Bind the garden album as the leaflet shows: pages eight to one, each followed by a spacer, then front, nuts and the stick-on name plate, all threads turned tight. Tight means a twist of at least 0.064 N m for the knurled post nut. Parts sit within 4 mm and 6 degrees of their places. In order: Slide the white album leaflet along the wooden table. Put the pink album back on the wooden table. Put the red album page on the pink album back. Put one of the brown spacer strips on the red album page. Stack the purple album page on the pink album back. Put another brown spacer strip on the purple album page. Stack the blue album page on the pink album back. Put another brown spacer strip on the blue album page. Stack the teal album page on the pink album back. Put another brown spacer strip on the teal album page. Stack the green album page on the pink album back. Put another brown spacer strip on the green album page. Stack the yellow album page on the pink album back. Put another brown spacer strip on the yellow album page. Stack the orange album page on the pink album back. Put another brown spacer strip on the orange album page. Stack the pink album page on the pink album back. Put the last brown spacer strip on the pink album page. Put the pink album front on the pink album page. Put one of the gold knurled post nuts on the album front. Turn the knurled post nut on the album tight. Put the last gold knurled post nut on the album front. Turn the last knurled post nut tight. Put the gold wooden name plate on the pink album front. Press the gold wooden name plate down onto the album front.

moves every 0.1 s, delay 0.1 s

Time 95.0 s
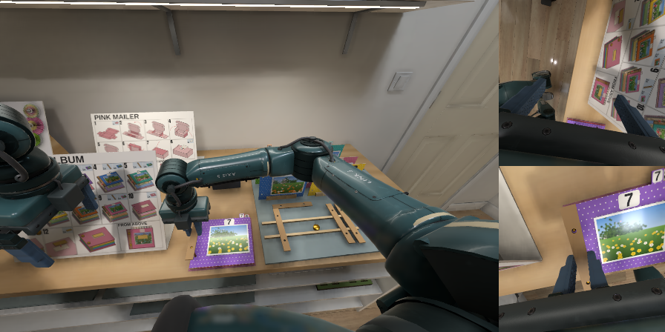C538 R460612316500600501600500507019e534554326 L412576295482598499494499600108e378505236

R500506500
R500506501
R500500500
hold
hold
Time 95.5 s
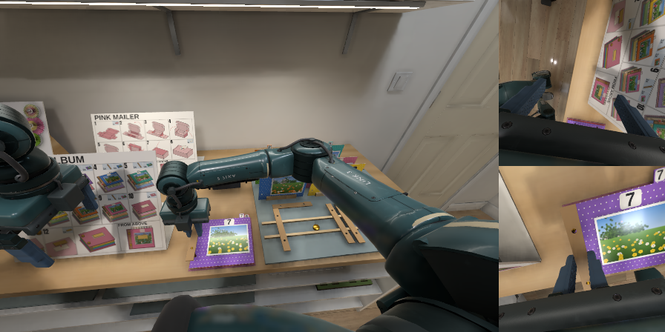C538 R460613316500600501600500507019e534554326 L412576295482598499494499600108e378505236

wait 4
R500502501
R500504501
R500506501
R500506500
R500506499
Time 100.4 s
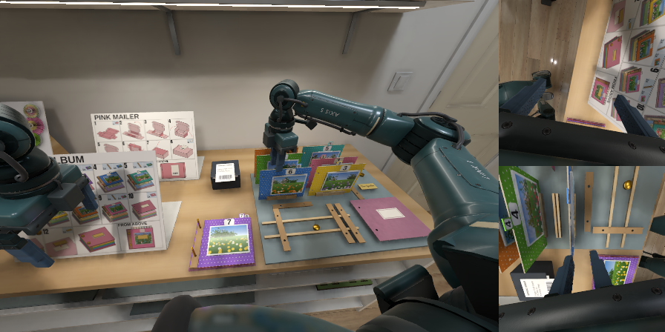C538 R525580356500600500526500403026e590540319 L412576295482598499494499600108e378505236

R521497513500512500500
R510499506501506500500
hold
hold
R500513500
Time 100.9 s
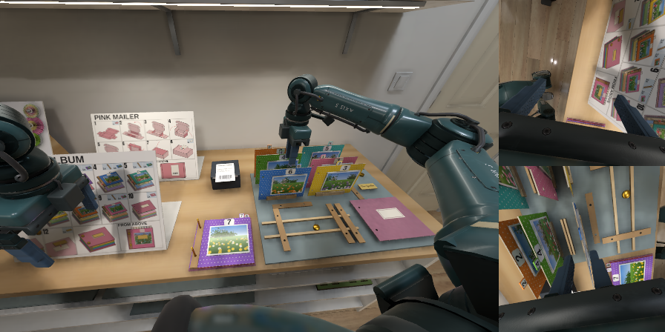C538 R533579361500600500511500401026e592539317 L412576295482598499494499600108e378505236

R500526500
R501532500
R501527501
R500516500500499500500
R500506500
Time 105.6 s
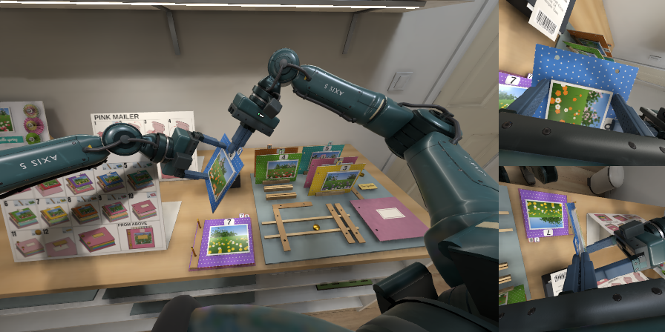C538 R488556338447582481422443473001e583537322 L477570346572556542552417521095e387536267

L500500500500500500490
L500500500500500500490
L500500500500500500490
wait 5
R500500500500500501527
hold
hold
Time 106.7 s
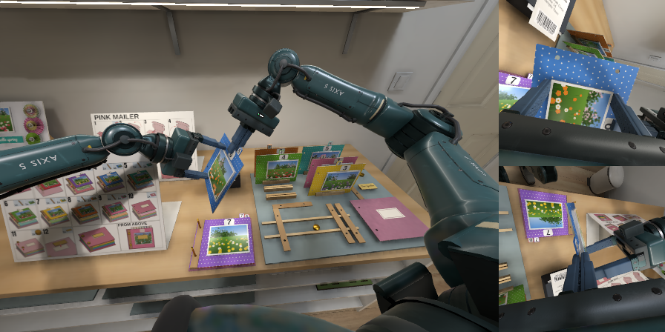C538 R488556338446582481423443473010e583537322 L477570346572556542552417521094e387536267

R500500500500500500500
hold
hold
R504495501
R510485504e505490497
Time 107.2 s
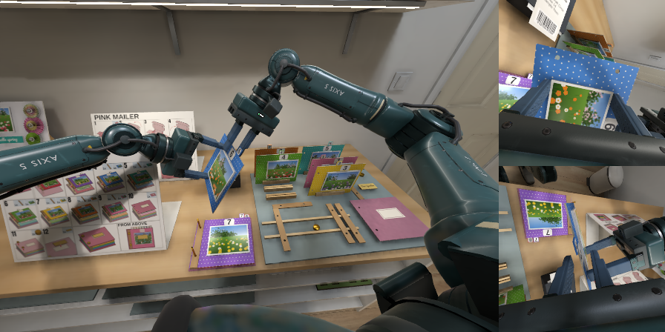C538 R488556338446582481423443473028e583537322 L477570346572556542552417521094e387536267

R518477506501497500500e507489496 L501504497497497502500
R527474505502492500500 L501511492493490505500
R530485502505485501500 L502518487489484508500
R528504498507477502500 L502523482485480510500e523441504
R525520494509471502500 L501527478482477512500e534439507
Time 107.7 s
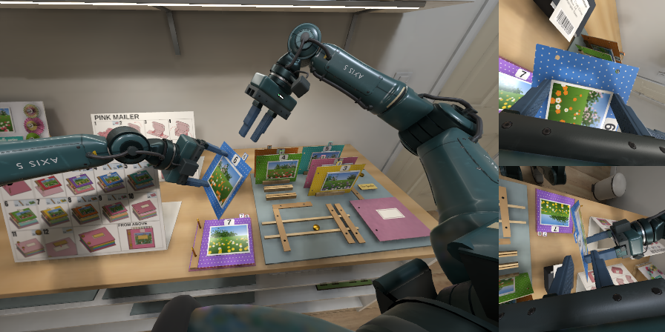C538 R501548340449583475431444454028e588535319 L478577341557569545554427543094e392520268

R526526493510468502500 L499529476480474513500e541448509
R527527493510467502500 L499531474480472513500e543464512
R527527493510467502500 L499531473480471513500e544476515
R525527494510466502500 L500530472480472513500
R524526493510466503500 L501529472480472513500
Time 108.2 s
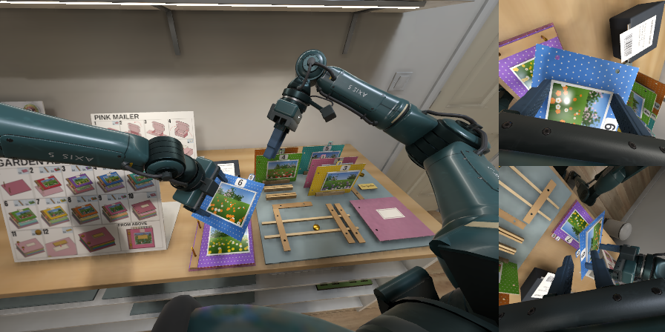C538 R513561336462586466467453418028e592540317 L477591329520591537539458582094e409504272

R522526493510467503500 L501529471480473513500
R520527494510467502500 L502528471480474513500
R517527494510466502500 L502525473482476512500
R514527494510466502500 L502519478486481509500
R512526494510467502500 L502513485491487506500
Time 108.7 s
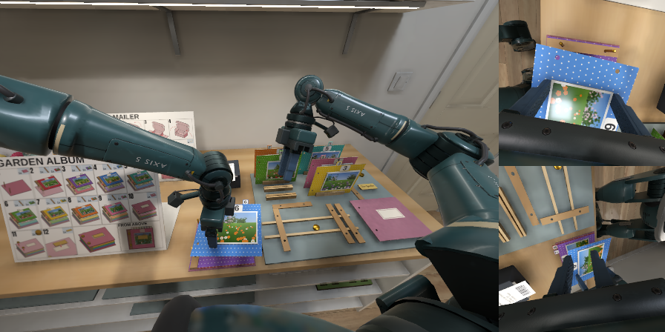C538 R524576333482592465530471409028e596546314 L477606313485599503498496600094e432507282

R509526494511467503500 L501506493495493503500
R506527495511466503500e504503497 L500502498
R504527495510466502500e503503498
R501526495510467502500e500507499
R499526494510467502500
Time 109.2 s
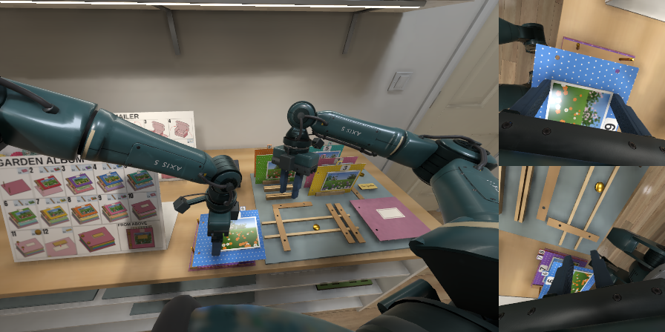C538 R527590330497597477578488439028e597549313 L477608312482598498492501600094e434509283

R497526494510467503500
R496526495510467503500
R497526495510467502500
R497527495510468502500
R496528496508472502500
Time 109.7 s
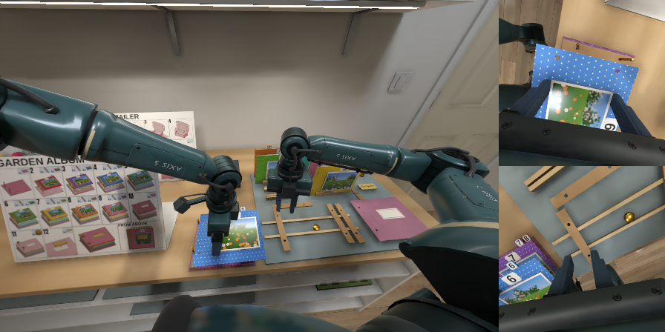C538 R526604327501600495600498493028e598554312 L477608312483598498492501600094e434509283

R497527497505481502500
R499522498503490501500
R500512499
hold
hold
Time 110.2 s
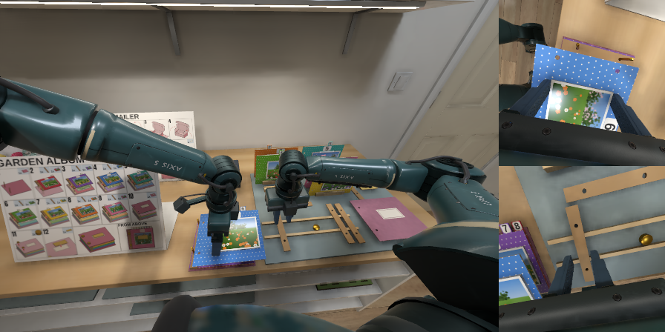C538 R525613326500600500599500511028e598557311 L477608312483598498492500600094e434509283

hold
R501511500 L493502505501501500500
R501522500 L486504510
R501525499 L483505512501501499500
R500519500 L486504511501502499500
R500511500 L491503507
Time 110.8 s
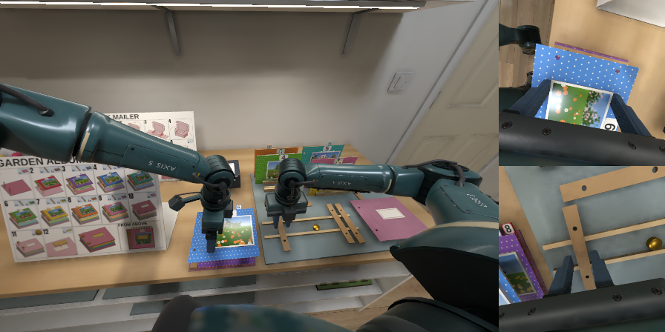C538 R525621326500600500599500511028e598560310 L472609315483599500493499600094e430510283

hold
hold
hold
hold
R500500500500500500472
hold
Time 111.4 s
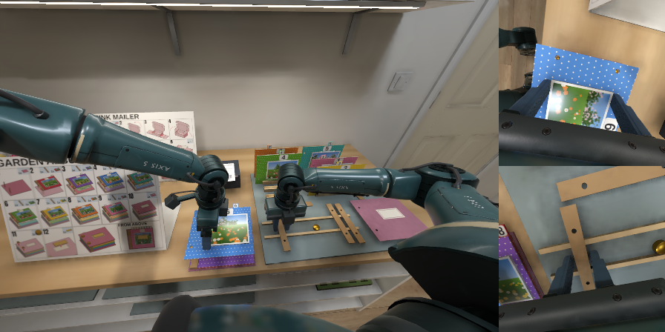C538 R525623326500600500599500511028e598561310 L471610317483599500494499600094e429511283

L500502500
L500504500
L500505500
L500506500
L500506500
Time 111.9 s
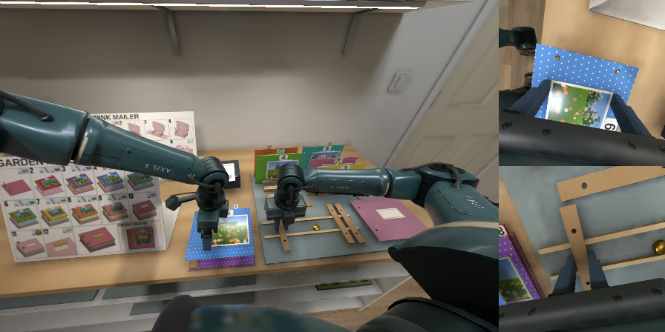C538 R525623326500600500599500511019e598561310 L471612317483599500494499600094e430512284

L500506500
L500500500
hold
hold
hold
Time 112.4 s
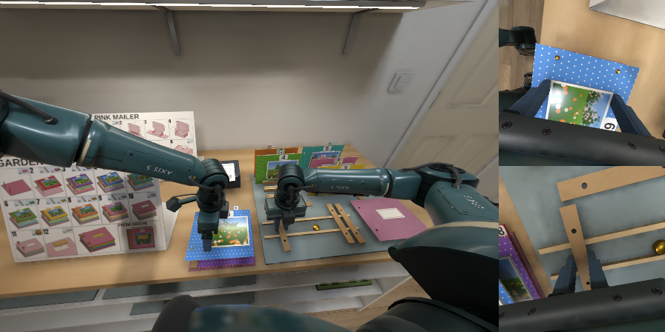C538 R525623326500600500599500511019e598561310 L471613317483599500494499600094e430512284

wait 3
L500502500
L500504500
L500505500499500500500
L500507500
L500508500
L500508500
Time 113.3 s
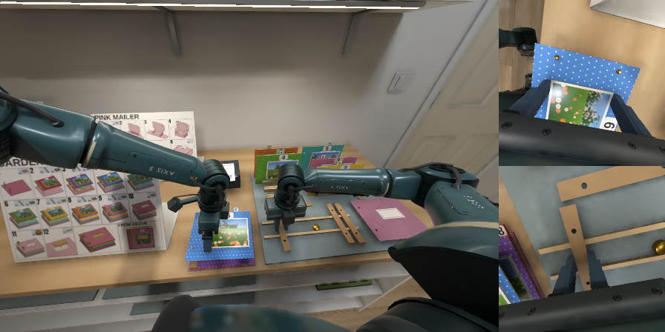C538 R525623326500600500599500511019e598561310 L471614317483598499494500600094e430514285

L500507501
L500507501
L500507500
L500506499500499500500
L500506500
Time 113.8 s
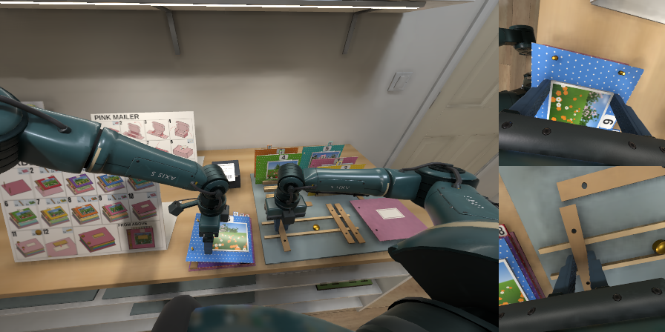C538 R525623326500600500599500511019e598561310 L471617317484599500494499600094e430516285

L500506500
L500506500
L500506500
L500506500
L500506500
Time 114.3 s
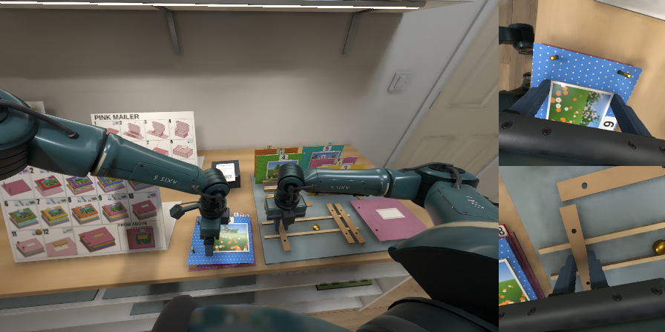C538 R525623326500600500599500511019e598561310 L471620317484599499494500600094e431518286

L500506500
L500506500
hold
hold
hold
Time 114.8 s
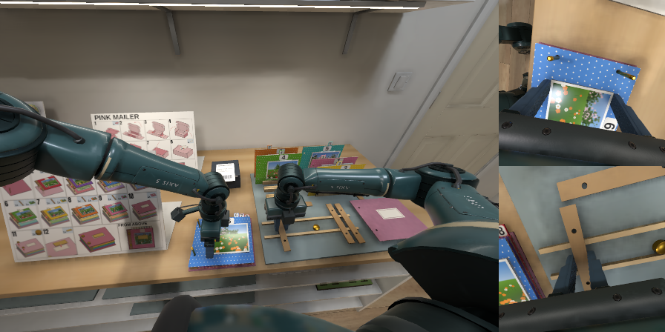C538 R525623326500600500599500511019e598561310 L471622317484599499494500600094e431519287

L500501500500500501514
hold
hold
hold
R499498500 L500497501
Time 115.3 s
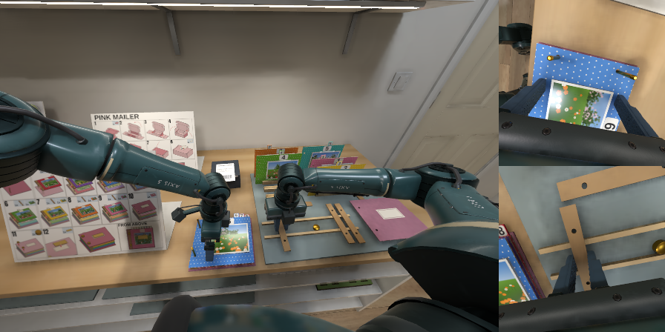C538 R525623326500600500599500511019e598561310 L471623317483599499494500600108e432519287

R495488499 L500486500
R487479498 L499473500
R471479495500501500500 L492461497
R455485492 L482456493
R446489490500502500500 L468461488
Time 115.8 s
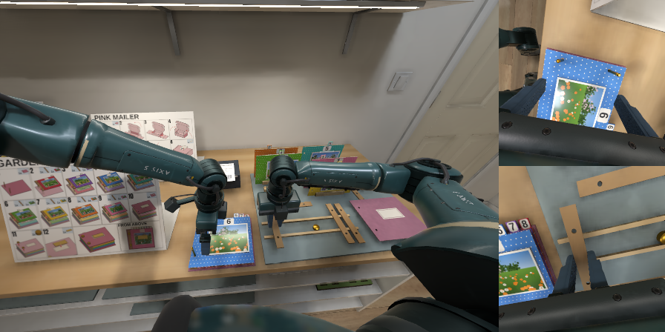C538 R517616325500600500599500510019e593560313 L468610316483599499494500600108e429513284

R444491490 L459469484
R445492490500502500500 L453473482
R445492490 L453473483
R445491490 L453474482
R448492490500501501500 L453474482
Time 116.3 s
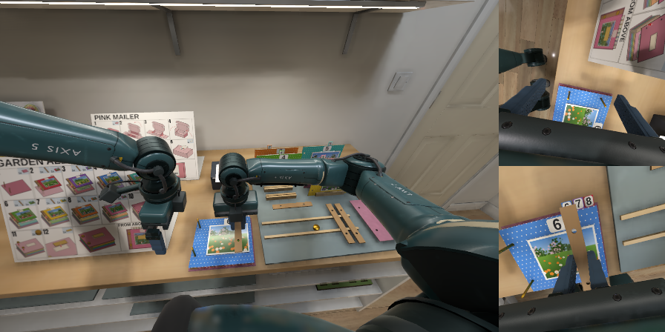C538 R485610319501600500600499508019e559564325 L444593307484599499494500600108e405498265

R458493492500502501500 L453474482e462494459
R470495494 L454473482e456508458
R483497497 L454474483e455516457
L456476484e460521459
L464480486e473515466
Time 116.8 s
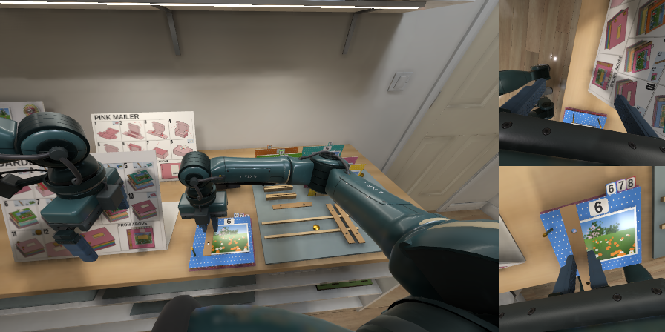C538 R471608317500600500600500506019e546563325 L420579298484599499494500600108e383502243

L473485490e485508475
L486492495e494502487
L495497498
L500500500
hold
hold
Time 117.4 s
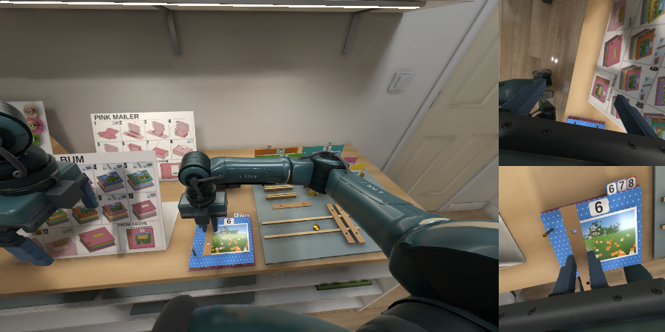C538 R471608317500600500600500506019e546563325 L413575295483599499494500600108e379504236

hold
R488502500
R476504499500499500500
R471505497501498500500
R474505497
R484503499
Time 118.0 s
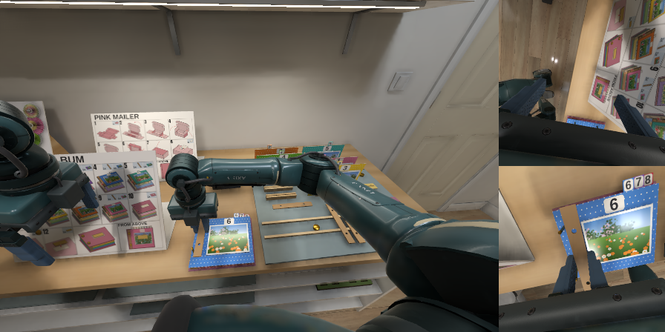C538 R462610316500600500600500507019e536563324 L413575295483599499494500600108e379504236

hold
R500500500500500500500
hold
hold
R500501500
R500502500
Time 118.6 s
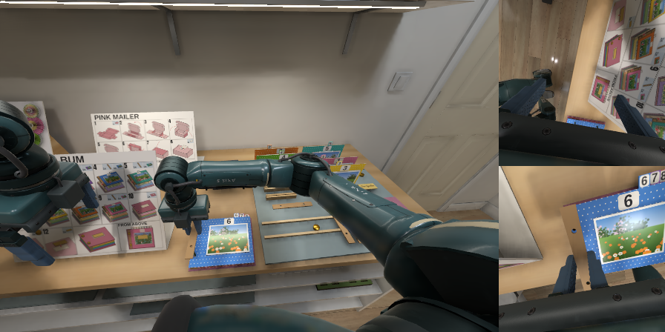C538 R460610316500600501600500507019e534563324 L413575295483599499494500600108e379504236

R500504500
R500505500
R500506500
R500506500
R500506500
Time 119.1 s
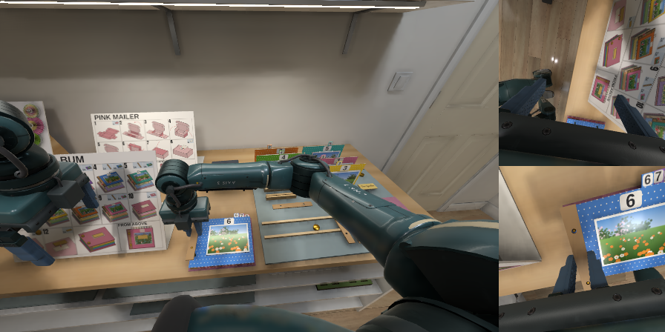C538 R460612316500600501600500508019e534564323 L413575295483599499494500600108e379504236

R500506500
R500506500
R500506501
R501506501
R501506500
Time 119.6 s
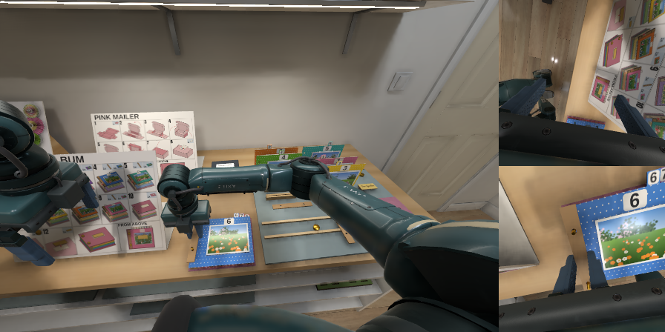C538 R460616316500600501600500507019e534566323 L413575295483599499494500600108e379504236

R500506500
R500506500
R500506500500499500500
R500506499
R500506500
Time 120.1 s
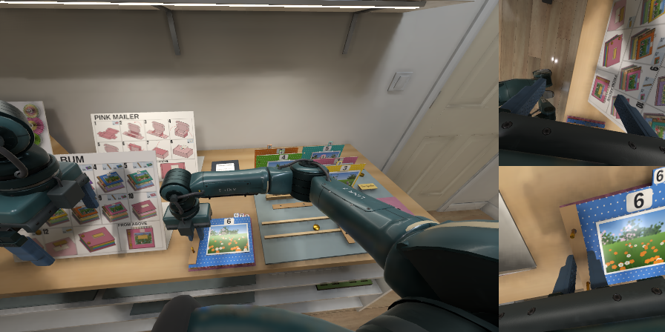C538 R460619316500600501600500508019e535567323 L413575295483599499494500600108e379504236

R500506500
R500506500
R500505500
R500503500
hold
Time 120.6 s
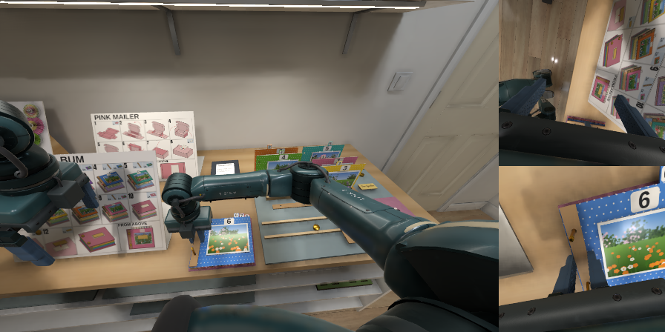C538 R460622316500600501600500508019e535568322 L413575295483599499494500600108e379504236

hold
hold
R500500500500500500510
R500500500500500500507
hold
hold
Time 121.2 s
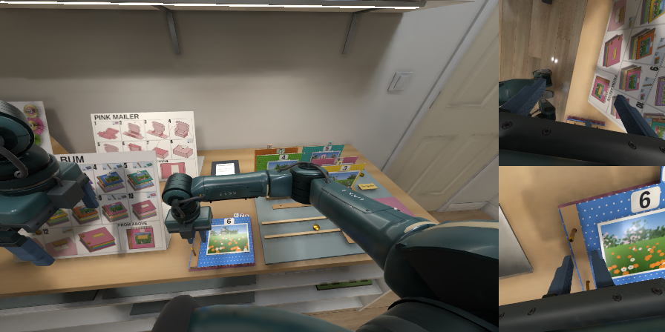C538 R460622316500600501600500508026e535568322 L413575295483599499494500600108e379504236

R500494500
R500484500
R499471501
R499462500
R499462500
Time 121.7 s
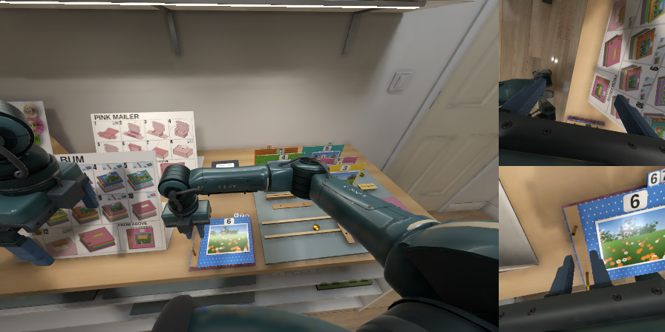C538 R460614316500600501600500508026e534565323 L413575295483599499494500600108e379504236

R500469500
R500480500
R500491500
hold
hold
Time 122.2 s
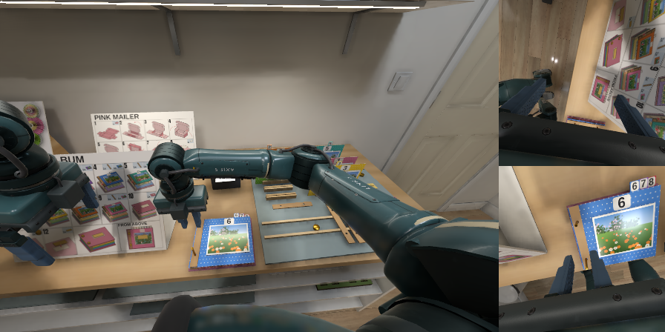C538 R460602316500600501600500508026e533559325 L413575295483599499494500600108e379504236

B500499501
B498495511
B496488528
B493480545
B492477553
B493478549
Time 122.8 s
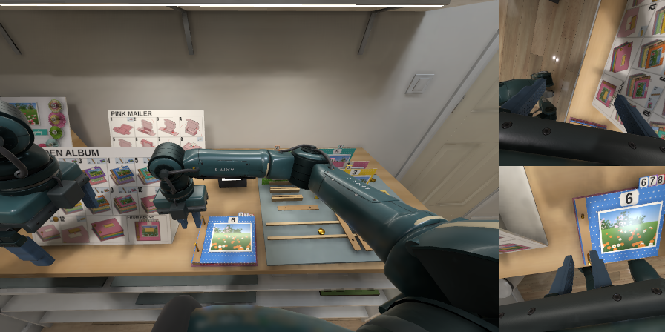C538 R460602316500600501600500508026e534559324 L413575295483599499494500600108e378504239

B495485535
hold
hold
hold
R500500500
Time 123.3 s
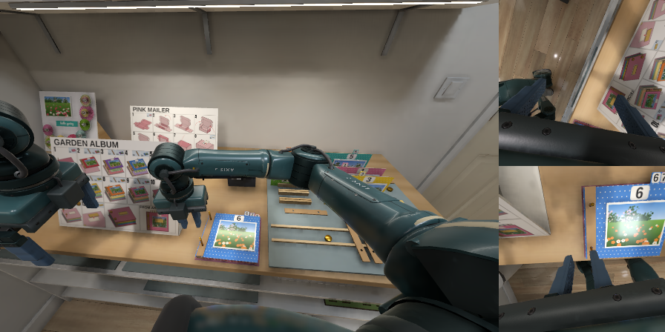C538 R460602316500600501600500508026e533559325 L413575295483599499494500600108e379504236

hold
hold
R502500501
R511497505500504500500
R521493511500508500500
R533489518500512500500e535485509
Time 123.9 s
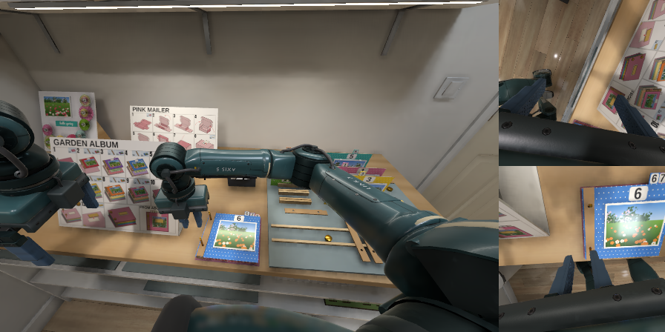C538 R463601318500600501600500505026e538558326 L413575295483599499494500600108e379504236

R541487522500515500500e542484508
R545485523500517500500e546487505
R546486523500517500500
R546486523500517500500
R546486524499517499500
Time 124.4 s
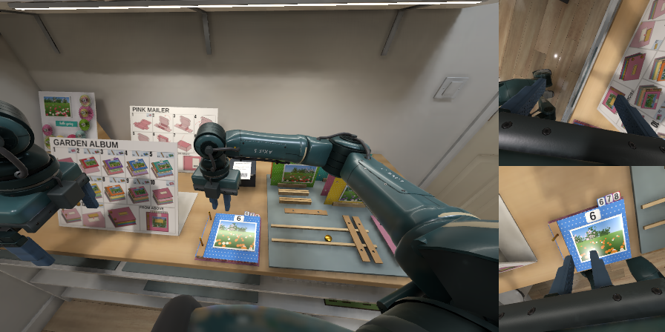C538 R484594329500600501597501477026e561552327 L413575295483599499494500600108e379504236

R547485524499517499500
R547486524500516500500
R546487523500516500500
R546488523500517499500
R547489524500517499500
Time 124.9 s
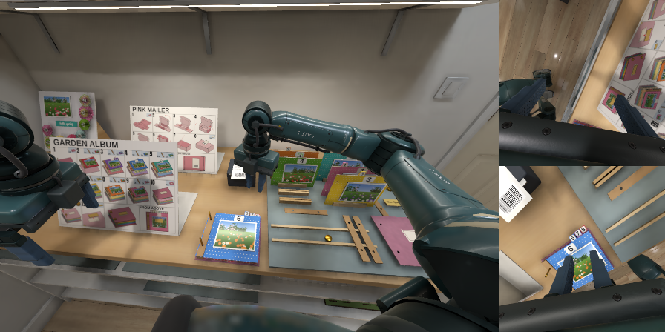C538 R509587341500600500586500449026e582548322 L413575295483599499494500600108e379504236

R547490524500517500500
R547491524500517500500
R547492524500517500500
R548493524500517499500
R548494524500517499500
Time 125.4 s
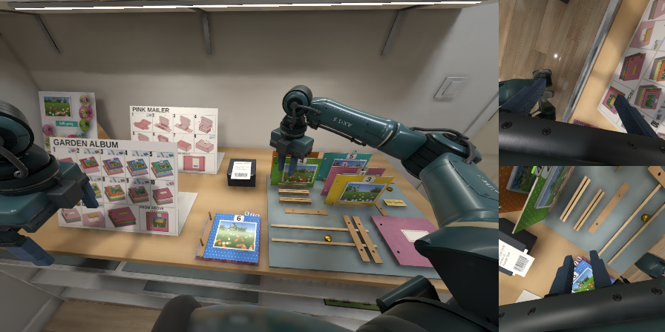C538 R533582353500600500566500425026e597546314 L413575295483599499494500600108e379504236

R547495524500516500500
R547496524500516500500
R548497524501517500500
R548497524501517499500
R548498524500517499500
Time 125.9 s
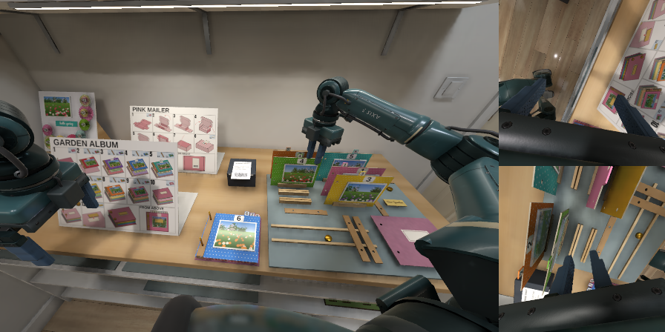C538 R559580366500600500540500409026e604544308 L413575295483599499494500600108e379504236

R547499524500516500500
R548499524500517500500
R548499524501517499500
R546499524501516499500
R543499522500515499500
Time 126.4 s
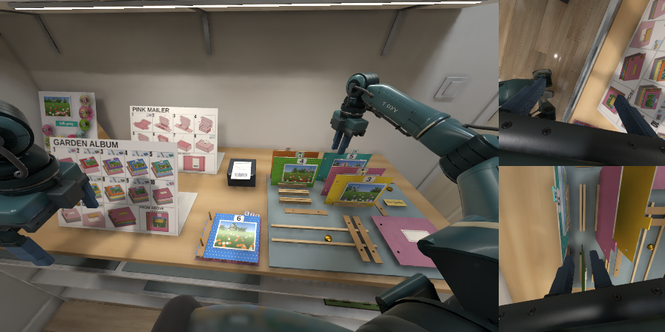C538 R584579378500600500511500401026e603543309 L413575295483599499494500600108e379504236

R535499518500512500500
R526500514500509499500
R513500508501505499500
R504500503
hold
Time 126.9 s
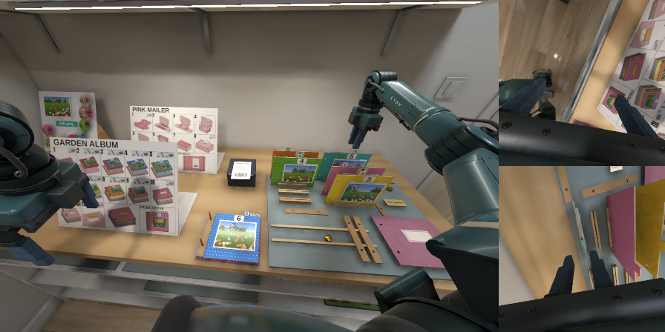C538 R598579385500600500494500400026e599541312 L413575295483599499494500600108e379504236

hold
R500508500
R500516500
R500522499
R500524499
